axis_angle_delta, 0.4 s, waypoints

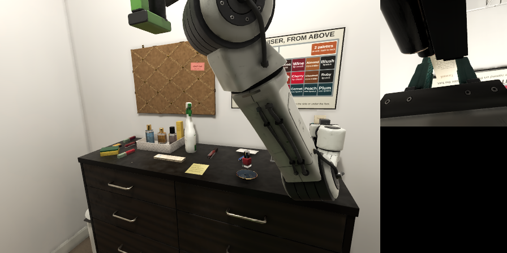R 1011 -242 149, 100 0 -5, 0 100 -1, 42. Base. Camera 16 -87 361, 88 43 -22, 43 -90 -5

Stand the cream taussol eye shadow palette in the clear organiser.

position: 0.0 0.0 -0.1; rotation: 0.19 -0.85 -0.49 0.1; gripper: 5.9
base: 0.0 0.0 0.0
